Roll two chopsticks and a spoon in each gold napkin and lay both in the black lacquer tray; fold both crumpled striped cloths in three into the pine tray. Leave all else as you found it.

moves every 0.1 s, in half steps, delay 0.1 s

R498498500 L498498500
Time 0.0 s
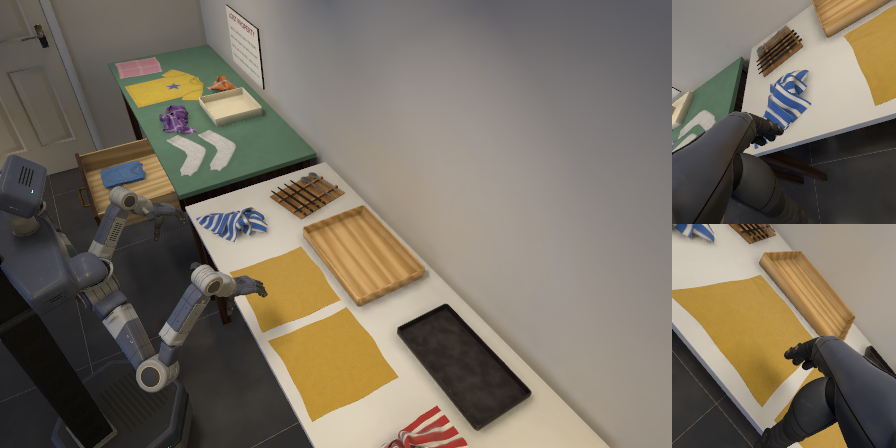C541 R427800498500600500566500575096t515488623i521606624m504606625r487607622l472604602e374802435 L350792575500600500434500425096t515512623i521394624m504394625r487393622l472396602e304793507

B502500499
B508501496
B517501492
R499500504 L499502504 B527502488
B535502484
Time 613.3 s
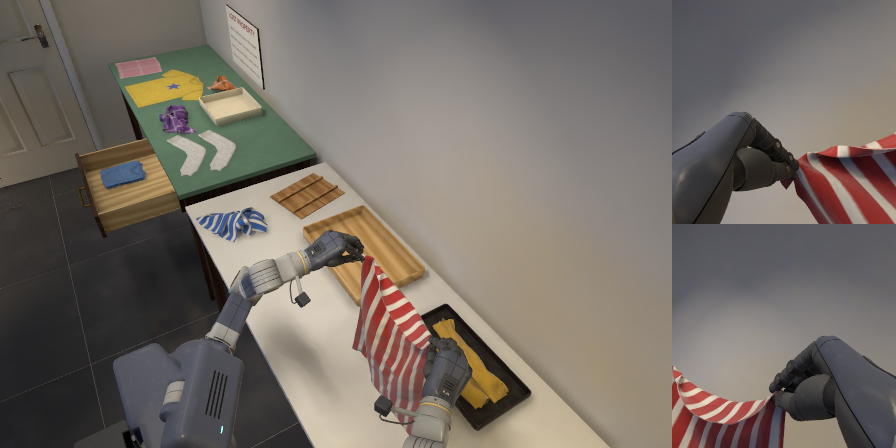C541 R550708397502543590554424535000t514541625i523549625m504548626r487547622l472549610e541767289 L513708460573558537449582474000t514457625i523453625m503445627r487453622l473452609e437759478

B494561500
B494564500
B493567500
B493569500
B493571500
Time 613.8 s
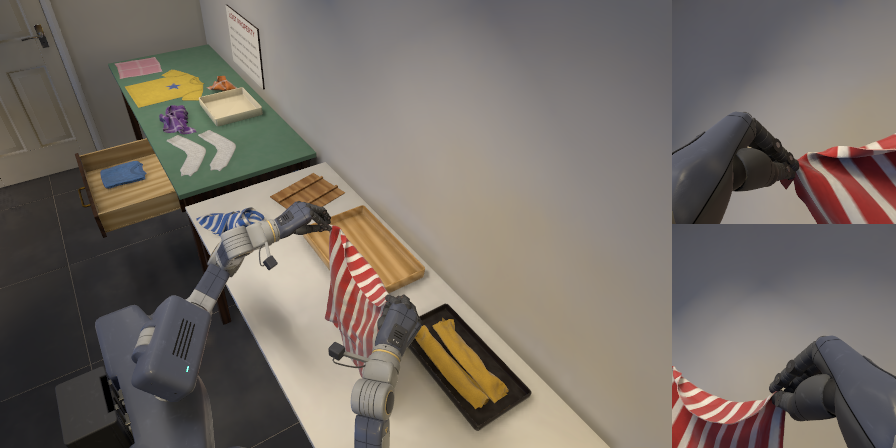C541 R529708425502543590554424535000t514541625i523549625m504548626r487547622l472549610e521767317 L492708489573558537449582474000t514457625i523453625m503445627r487453622l473452609e417759506

B493572501
B493573501
B493572501
B493572500
B493571500
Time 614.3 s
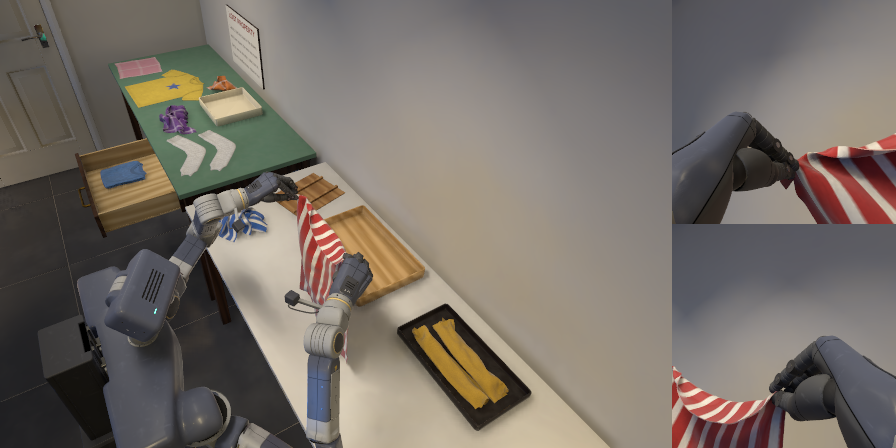C541 R505708458502543590554424536000t514541625i523549625m504548626r487547622l472549610e498767349 L468708521573558537449582473000t514457625i523453625m503445627r487453622l473452609e394759538

B493569500
B493567501
B493564500
B494561500
B495557500
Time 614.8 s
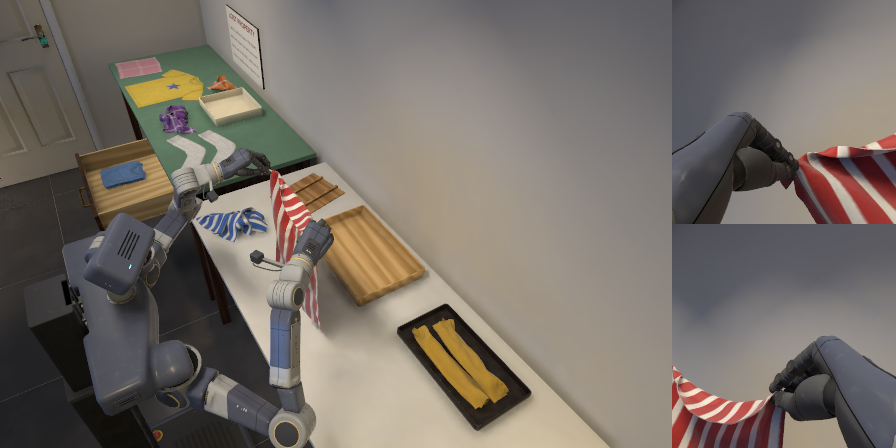C541 R483708488502544590554424536000t514541625i523549625m504548626r487547622l472549610e476767379 L446708551573558537449582473000t514457625i523453625m503445627r487453622l473452609e371759568

B495553501
B495548500
B496543500
B496537500
B497532500
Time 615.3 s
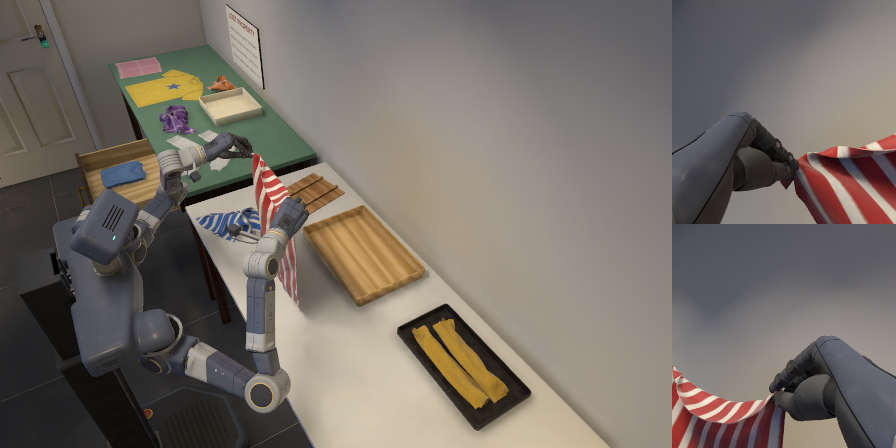C541 R467708510502544590554424536000t514541625i523549625m504548626r487547622l472549610e459767402 L430708573573558537449582473000t514457625i523453625m503445627r487453622l473452609e355759590

B497526500
B498520500
B499513500
B500507500
hold
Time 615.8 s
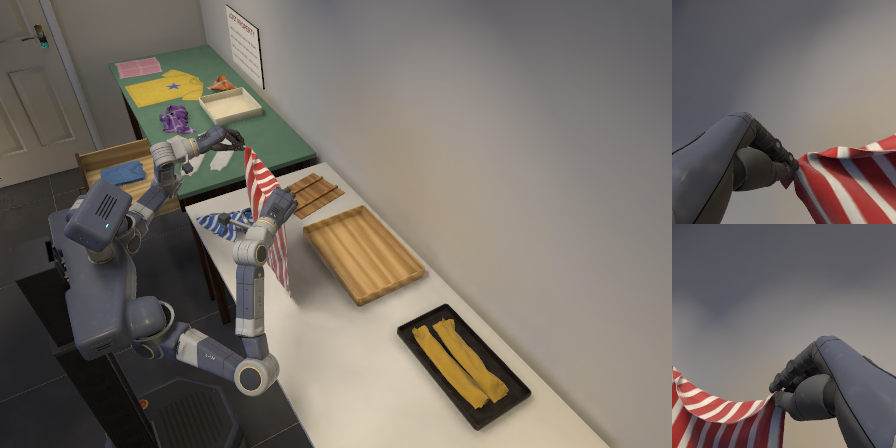C541 R460708519502544590554424536000t514541625i523549625m504548626r487547622l472549610e451767412 L423708583573558537449582473000t514457625i523453625m503445627r487453622l473452609e347759601

hold
hold
hold
hold
hold
